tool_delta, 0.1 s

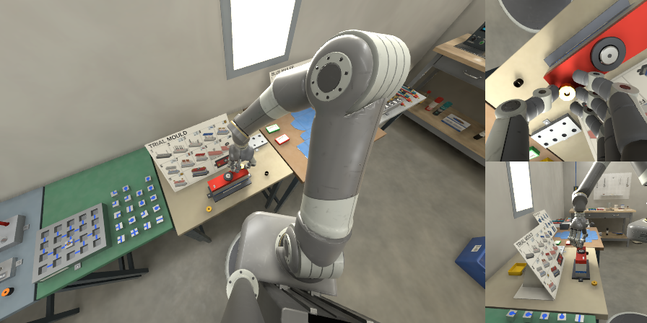R -5 723 415, 0 100 0, -99 0 17, 23, tips 0 -23 176, 30 18 177, 0 24 178, -30 19 177. Base. Camera 860, 0 85 52, 100 0 0

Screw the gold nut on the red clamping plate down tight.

R499501499500500557485t500507498i500500500m500493498r500500500 B500500500
